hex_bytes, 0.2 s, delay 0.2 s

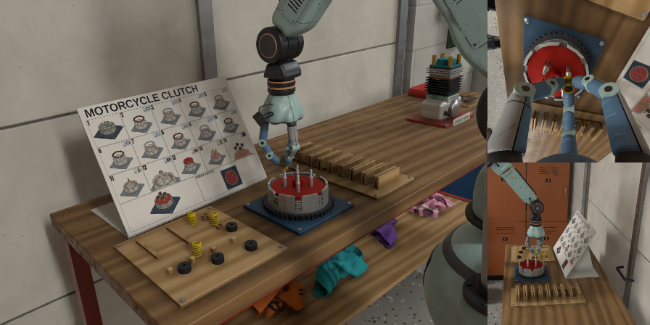R 68 367 943, 0 100 0, -42 0 91, 13, tips 0 -15 146, 13 6 146, -12 7 146. Base. Camera 1334, -2 37 93, 100 6 0

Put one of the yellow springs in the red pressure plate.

80980789A800800800FFF800800800800800800800800800800800800
